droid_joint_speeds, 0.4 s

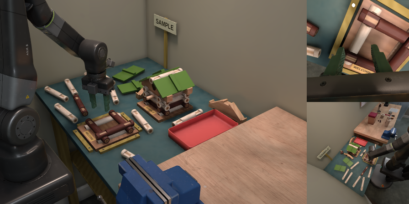R joints -22 22 115 0 43 -6, 386 60 87, 0 0 -100, 47 -88 0, 47. Torso joints 447. Base. Camera -93 -884 743, 52 67 -52, 79 -62 -1

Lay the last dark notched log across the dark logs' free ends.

[-0.40, 0.07, -0.07, -0.03, 0.00, -0.30, 0.58, 0.000, 0.000, 0.000, 0.000]
